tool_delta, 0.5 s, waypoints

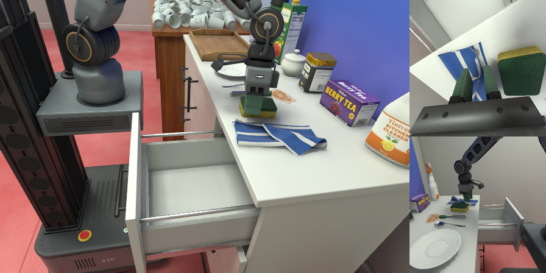R 140 305 536, -1 98 -20, 13 20 97, 23. Camera 1158, 4 60 80, 100 -7 0

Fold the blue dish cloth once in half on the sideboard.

R517499483487510564516
